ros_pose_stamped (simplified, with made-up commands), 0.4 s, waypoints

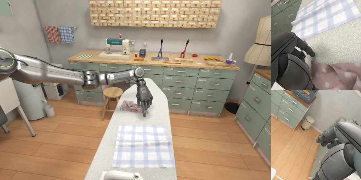R 708 45 1567, 0 0 -100, 100 0 0, 114, tips 18 -13 147, 25 124 148, 5 125 149, -15 125 145, -33 123 122. L 629 593 896, 0 -1 -100, -43 90 -1, 67, tips 18 2 148, 18 -114 149, 8 -52 88, -12 -48 79, -26 -47 71. Camera 686 -169 1469, -11 87 -48, 99 14 1
right_pose: {position: {x: 0.7085, y: 0.0446, z: 1.5673}, orientation: {x: 0.707, y: 0.707, z: -0.002, w: 0.000}}
right_gripper: {position: 0.1142}
right_thumb: {thumb_x: 0.0177, thumb_y: -0.0126, thumb_z: 0.1470}
right_index: {index_x: 0.0251, index_y: 0.1241, index_z: 0.1484}
right_middle: {middle_x: 0.0047, middle_y: 0.1246, middle_z: 0.1491}
right_ring: {ring_x: -0.0149, ring_y: 0.1251, ring_z: 0.1447}
right_little: {little_x: -0.0334, little_y: 0.1229, little_z: 0.1224}
left_pose: {position: {x: 0.6293, y: 0.5931, z: 0.8962}, orientation: {x: 0.220, y: -0.975, z: 0.003, w: 0.001}}
left_gripper: {position: 0.0671}
left_thumb: {thumb_x: 0.0175, thumb_y: 0.0019, thumb_z: 0.1481}
left_index: {index_x: 0.0184, index_y: -0.1141, index_z: 0.1492}
left_middle: {middle_x: 0.0078, middle_y: -0.0520, middle_z: 0.0882}
left_ring: {ring_x: -0.0118, ring_y: -0.0478, ring_z: 0.0789}
left_little: {little_x: -0.0256, little_y: -0.0466, little_z: 0.0714}

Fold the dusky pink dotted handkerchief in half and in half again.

right_pose: {position: {x: 0.7087, y: 0.0447, z: 1.5673}, orientation: {x: 0.707, y: 0.707, z: -0.001, w: 0.000}}
left_pose: {position: {x: 0.6319, y: 0.5866, z: 0.8955}, orientation: {x: 0.220, y: -0.976, z: 0.007, w: 0.001}}
left_gripper: {position: 0.0647}
left_thumb: {thumb_x: 0.0176, thumb_y: -0.0005, thumb_z: 0.1485}
left_middle: {middle_x: 0.0077, middle_y: -0.0519, middle_z: 0.0882}
left_ring: {ring_x: -0.0116, ring_y: -0.0479, ring_z: 0.0794}
left_little: {little_x: -0.0250, little_y: -0.0467, little_z: 0.0717}
